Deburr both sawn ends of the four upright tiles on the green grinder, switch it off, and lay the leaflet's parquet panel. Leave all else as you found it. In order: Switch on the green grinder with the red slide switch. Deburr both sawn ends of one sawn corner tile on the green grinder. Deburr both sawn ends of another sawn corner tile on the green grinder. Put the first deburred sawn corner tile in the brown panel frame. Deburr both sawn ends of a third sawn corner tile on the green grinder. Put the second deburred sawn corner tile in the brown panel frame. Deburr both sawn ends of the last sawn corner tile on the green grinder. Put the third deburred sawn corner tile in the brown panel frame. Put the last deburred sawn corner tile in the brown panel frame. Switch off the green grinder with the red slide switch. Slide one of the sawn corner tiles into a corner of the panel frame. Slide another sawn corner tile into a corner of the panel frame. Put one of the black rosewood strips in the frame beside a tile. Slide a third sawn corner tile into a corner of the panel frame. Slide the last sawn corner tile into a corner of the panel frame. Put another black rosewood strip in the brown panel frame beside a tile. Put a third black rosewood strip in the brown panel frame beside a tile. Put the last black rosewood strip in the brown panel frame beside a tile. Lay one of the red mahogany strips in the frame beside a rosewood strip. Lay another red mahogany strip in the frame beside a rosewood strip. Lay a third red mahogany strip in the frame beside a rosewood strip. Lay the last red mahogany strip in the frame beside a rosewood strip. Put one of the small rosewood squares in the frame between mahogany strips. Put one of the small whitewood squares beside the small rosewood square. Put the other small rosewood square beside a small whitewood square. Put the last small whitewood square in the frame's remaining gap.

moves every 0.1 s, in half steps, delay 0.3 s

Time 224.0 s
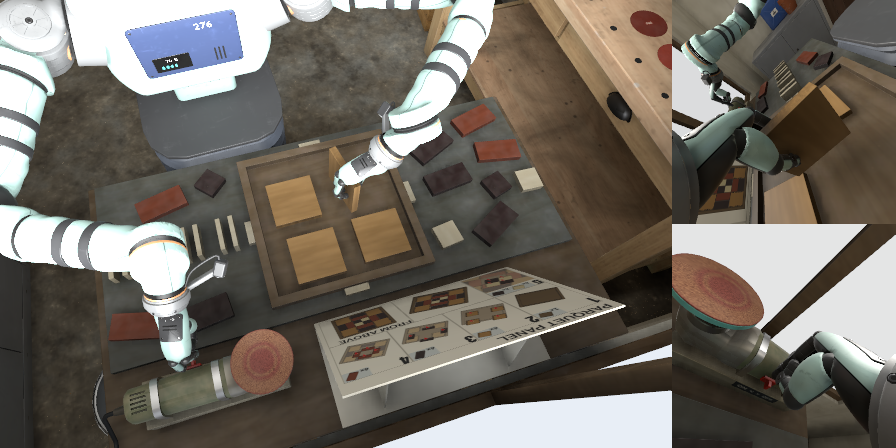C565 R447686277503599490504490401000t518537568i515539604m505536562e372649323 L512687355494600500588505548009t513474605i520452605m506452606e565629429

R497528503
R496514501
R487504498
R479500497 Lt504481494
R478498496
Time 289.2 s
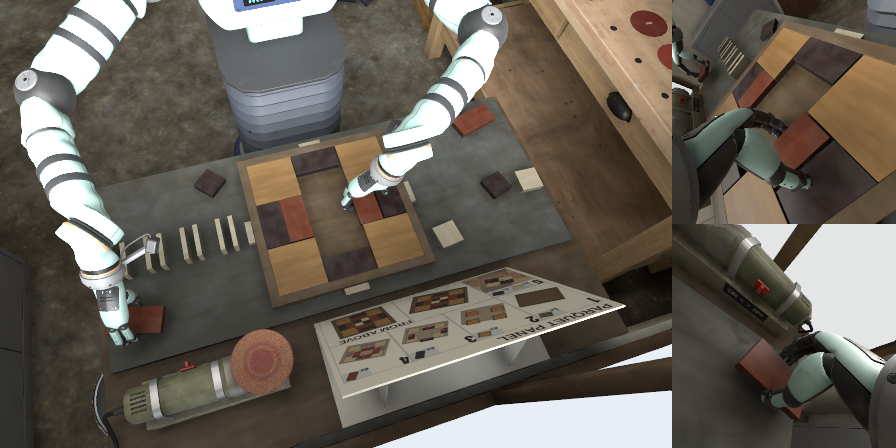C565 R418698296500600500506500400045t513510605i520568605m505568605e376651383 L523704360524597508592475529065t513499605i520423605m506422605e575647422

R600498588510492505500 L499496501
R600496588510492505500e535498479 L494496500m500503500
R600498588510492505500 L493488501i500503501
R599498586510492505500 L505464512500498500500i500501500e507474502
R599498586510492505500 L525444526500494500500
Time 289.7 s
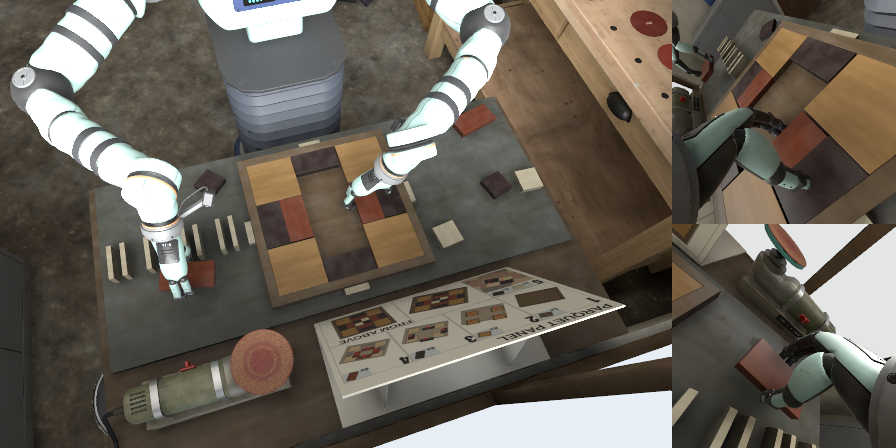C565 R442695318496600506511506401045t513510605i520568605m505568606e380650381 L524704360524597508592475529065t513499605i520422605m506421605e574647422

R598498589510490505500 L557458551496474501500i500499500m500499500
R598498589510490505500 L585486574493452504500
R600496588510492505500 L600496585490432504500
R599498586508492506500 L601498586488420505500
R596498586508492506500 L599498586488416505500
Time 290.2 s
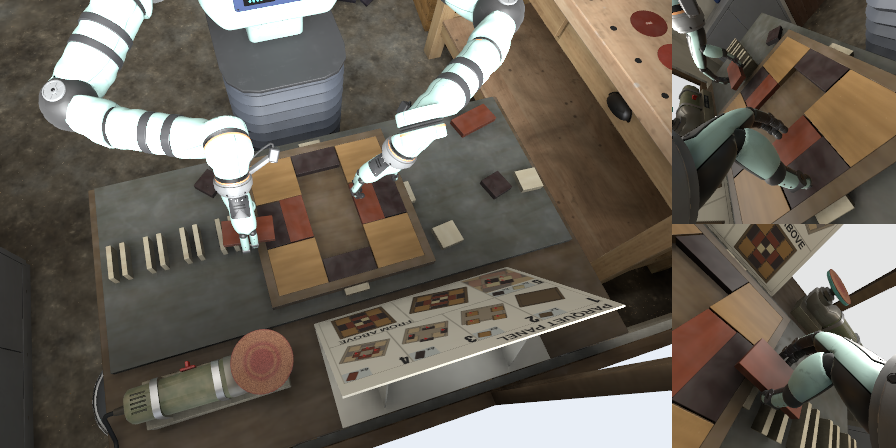C565 R468696342490599513519515403045t513510605i520568605m505568606e397650374 L532696368522597509587476542064t512499605i520423605m506423605e588639435

R589498581510492505500 L597498585488416505500
R573502566508494503500 L596498583488416505500
R552504550504496502500 L594498585488416505500
R528504528503498500500 L594498585488416505500
R507504510 L593498583490416504500
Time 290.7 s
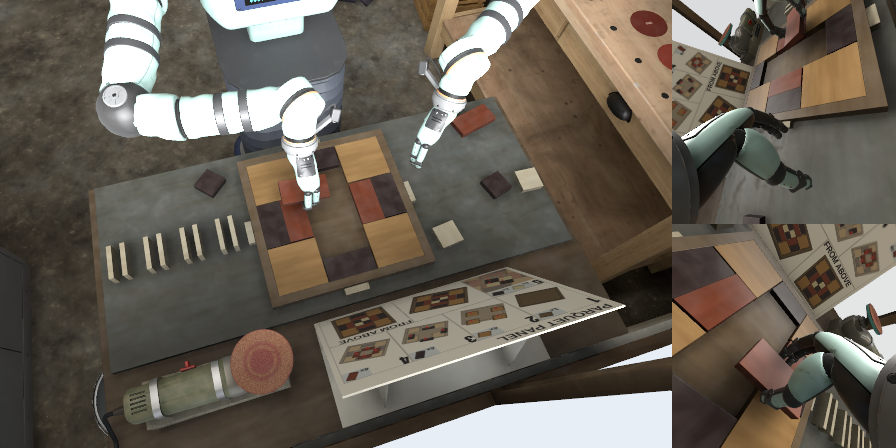C565 R492696363484597519524523406045t513510605i520568605m505568606e418648372 L557696389511599510541487590064t512499605i520422606m506422605e602632465

R499502501 L584500575491424502500
L570502563491436502500
L546504542494456503500
L524504521497478500500
L509502508500492500500
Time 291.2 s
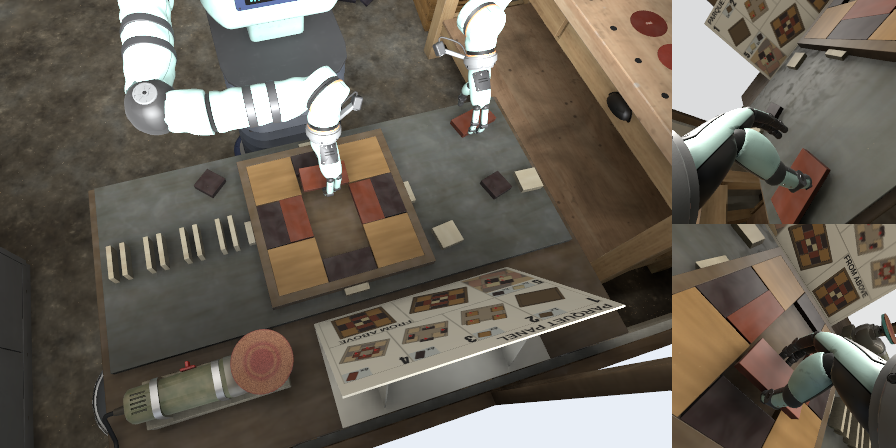C565 R500698370482596521526526407045t513510605i520568605m505568606e427648373 L584696413501600502461499592064t512499605i520422606m506422605e599617496

L500502503
hold
hold
L499496501
hold
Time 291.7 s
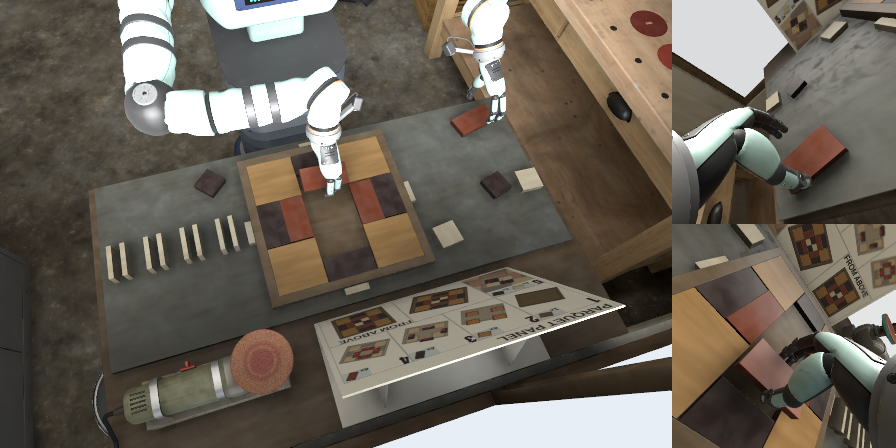C565 R500698369482596522526526407045t513510605i520568605m505568606e427648373 L589698417499600500447500585064t512499605i520422606m506422605e599616498

hold
hold
R496498501 L496496501
R494498500 L494496500
R494498500
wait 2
R494500503499498501500 L497500503
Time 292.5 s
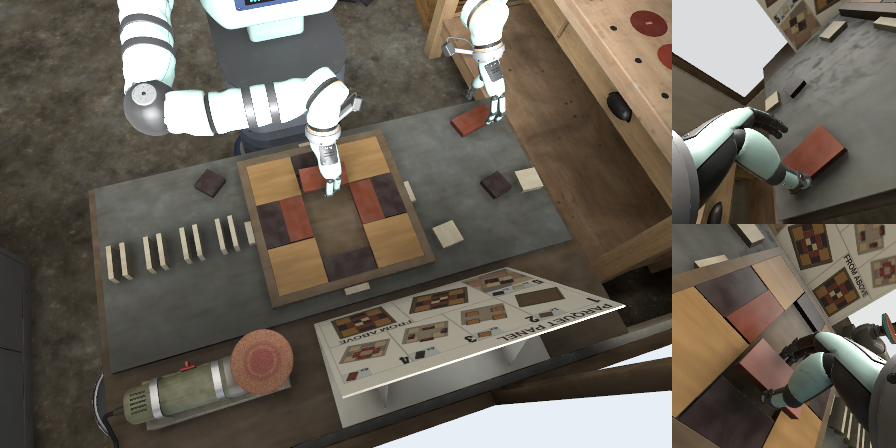C565 R500698369482596521526526407045t513510605i520568605m505568606e426648372 L589698416499600500447500585064t512499605i520422606m506422605e599616497

R494504503 L497508503t500498500i500502500m500503500
R494506503499500501500 L496526501t500496500i500504500m500505500
R497506503499500501500 L494540500t500496500
R499506501 L496538501t500496500i500504500m500505500
R499506501 L496526501t500496500i500504500m500505500
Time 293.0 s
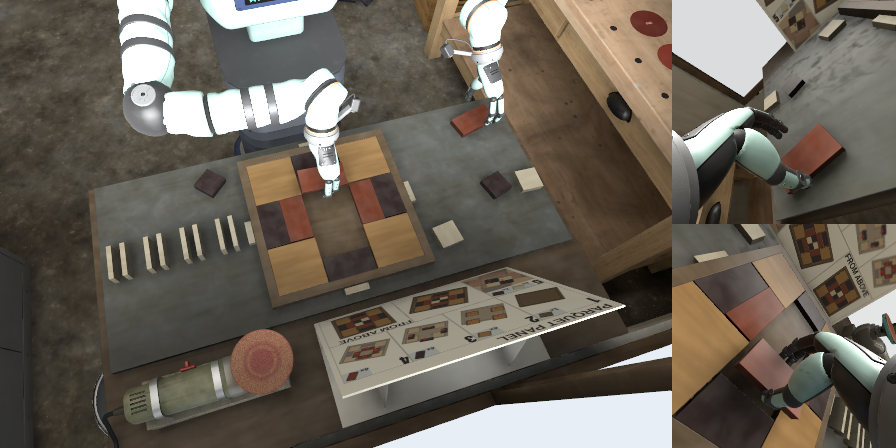C565 R499699369481596521526525407045t513510605i520568605m505568606e426649373 L588701416499600500447500585061t513498605i520424606m506425605e600618496

R500508503e503516503 L497512503t500496500i500504500m500505500
R500510503e503520503 L499502501t500496500i500504500m500505500
R496510501503500492500 Lt500496500i500504500m500505500
R493510501505500485500t499509499i500497500m500495499 Lt500501500i500504500m500500499
R492508500504500486500t500503500i500499500m500498500 Li500505500m500499500
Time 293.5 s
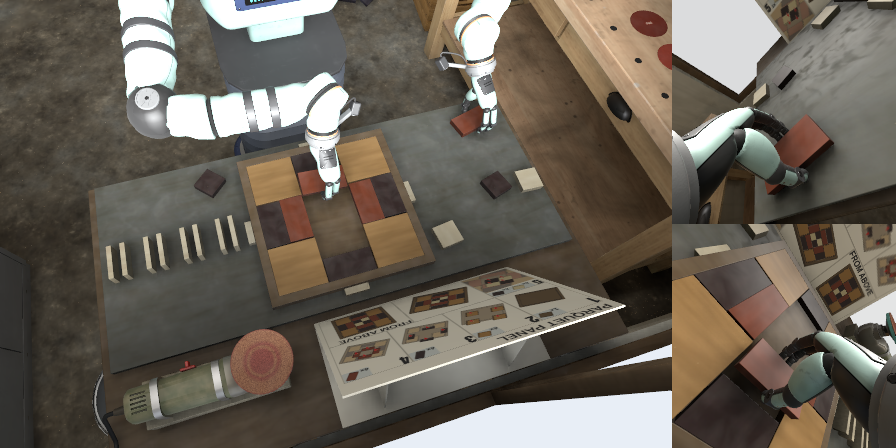C565 R499702369481596520526525407045t513510605i520568605m505568606e427651373 L588708416499600500447500585050t513492605i520430606m506431605e601622494

R493506501502500490500t500499500i500501500m500501500 Lt500499500i501500500m500501500
R494502503t500499500i500502500m500502500 Lt500494500i500501500m500504500
R497498505t500499500i500502500m500502500 L499496501t501489499i500502499m500506499
R497494508t500498500i500503500m500502500 L499494501t501487499i499504499m500506499
R495492512t500495500i500505500m500506500 L497486503t501489499
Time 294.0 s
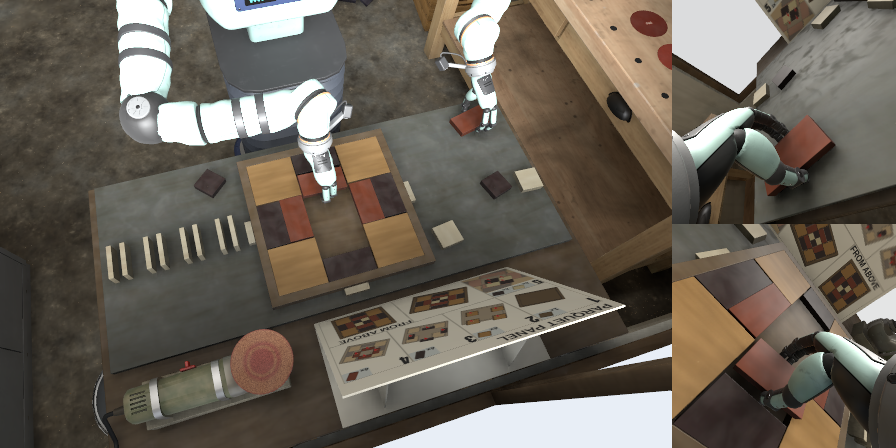C565 R499705370490597523528525407049t513508605i520569605m505569606e421657373 L588708416499600500447500585047t513493605i520433606m506433605e601622493

R492492515t500493500i500507500m500508500 L497462503t500488499i499506500m499507499
R492494518 L490440495
R493496517 L465440470499502499500
R495498512t500499500m500501500 L437456441497504497500
R497498505 L419478425496506496500e518556406
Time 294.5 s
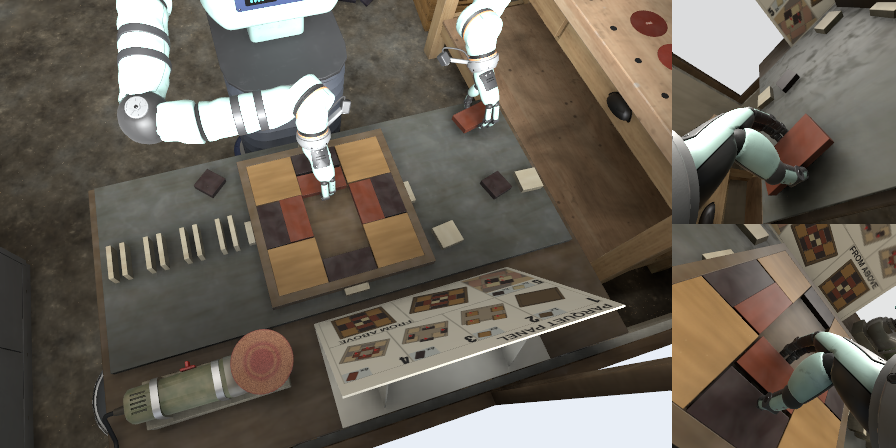C565 R498704372490597523528525407061t513503605i520576605m505576606e421656373 L588703416499600500447500585045t513491605i520433605m505433605e600620495

L413492417495506494500e512562385
R499498496 L408496416493508493500
R499494490 L407498417493510493500
R500482492 L408496418492510494500
R495470497500498500500 L408496418491510492500
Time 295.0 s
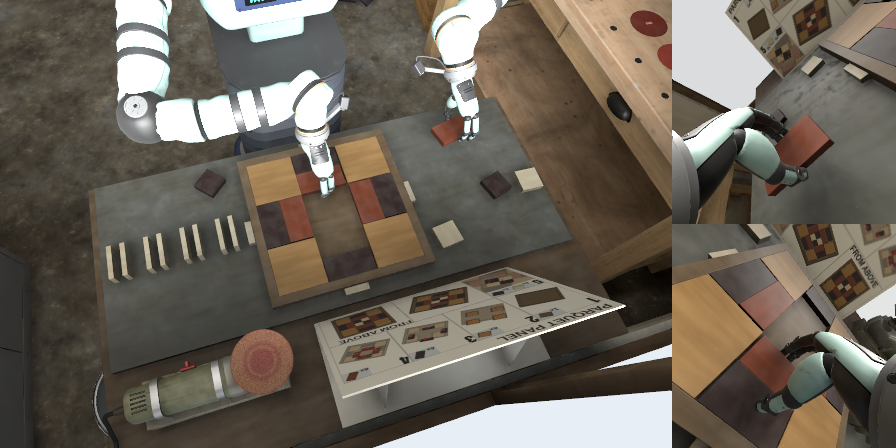C565 R498704373490597523528525407065t513501605i520578605m505578606e421656373 L567695396504600496452505587045t513491605i519433606m505433606e603632471

R462462499499492499500 L410498417491510492500
R424460499496484496500 L410498417492508494500
R394472498493472493500e375508513 L408498418492508494500e432526403
R378488499491458490500 L408498418491510492500
R373498499488452489500 L410498417491510492500
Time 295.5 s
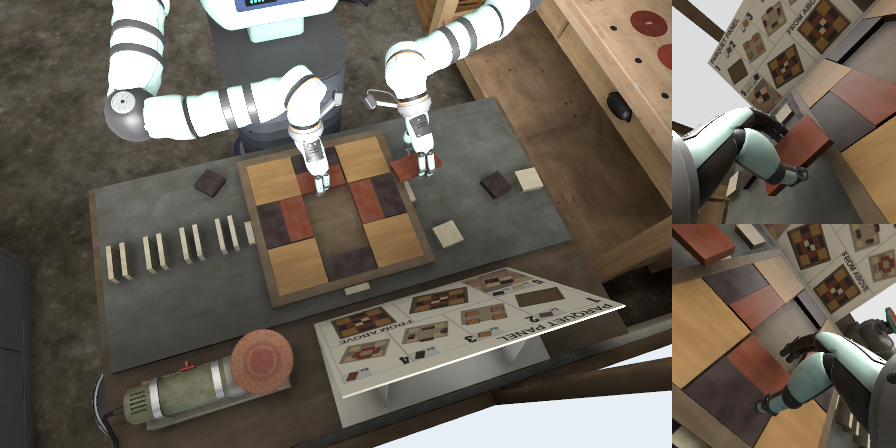C565 R493698372490597522533524409065t513501605i520578605m505578606e417652372 L546696374509599490460513591045t513491605i519433606m505433606e595643446

R373500499488452489500 L413498417492510494500
R374500500489450491500 L414498419492510494500
R378500499489450491500 L421500423492508494500e411506445
R391500498491456490500 L437502438492508497500e428502462
R409502501492464491500 L457504458493506498500e447506477
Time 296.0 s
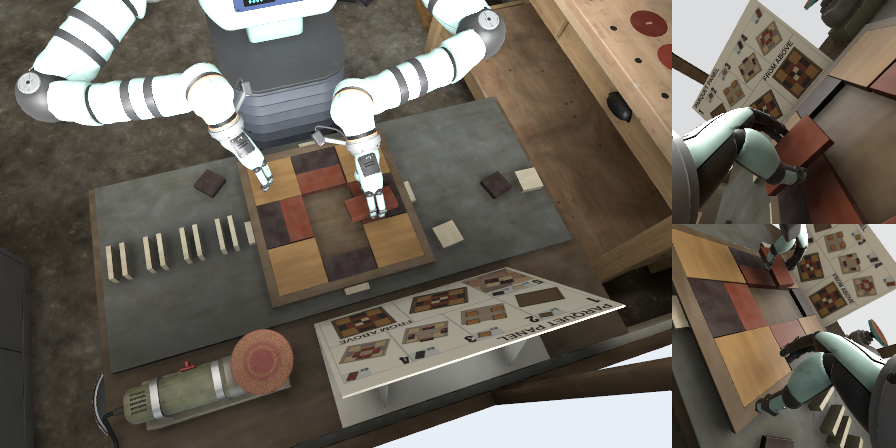C565 R457696370495600507572509431065t513501605i520578605m505578606e368653389 L519696348515597483470521593045t513491605i519433606m505433606e568650418

R443504500493478495500 L481506479
R476504500496490498500 L499504493497502500500
R493502501 L507504499
R499500501
hold
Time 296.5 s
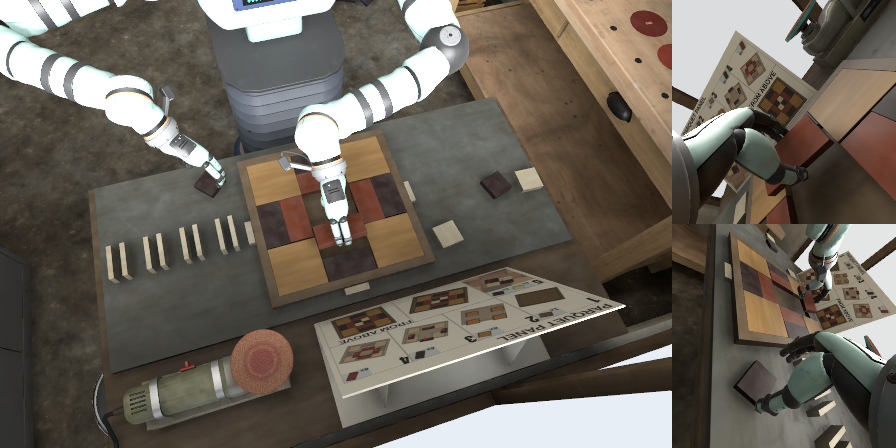C565 R437697369500600499588499453065t513501605i520578605m505578606e350639408 L508697338517596478474526593045t513491605i519433606m505433606e556651412

L500496503t499488499m501507498
hold
hold
hold
hold
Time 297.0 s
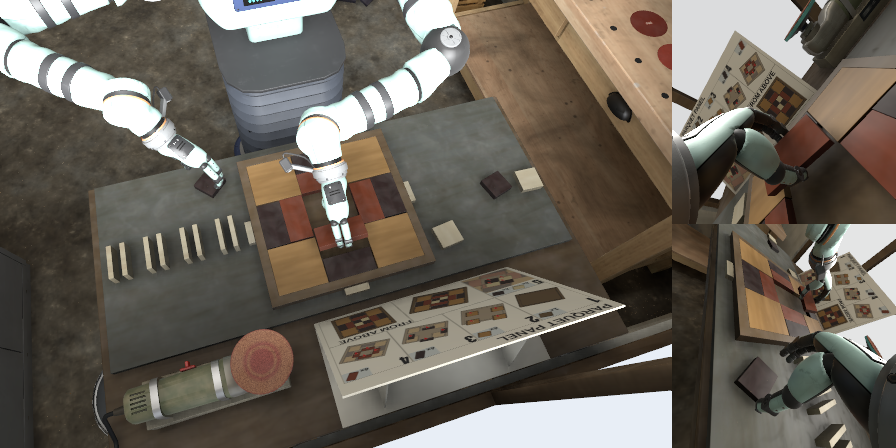C565 R436698369500600500588500453065t513501605i520578605m505578606e349639408 L508698337517596478474526593045t512491605i519434606m506434605e556651412

R503498503 L504496504
R505496503 L505496503
R504496504
L503498503
hold
hold
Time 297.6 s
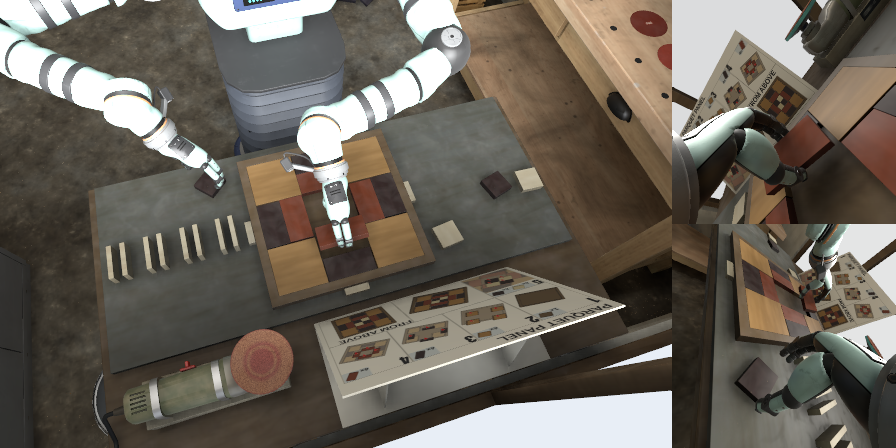C565 R437698369500600500588500453065t513501605i520578605m505578606e350640408 L508698338517596478474526593045t512491605i520434606m506433605e556651412

L503498503498500504500
L503502503498500507500t501488499
L504504504498500507500
R503500503 L503506503
R504512504 L500506503
R505526506500502500500t500501500i500497500m500498500 L500508503499500501500
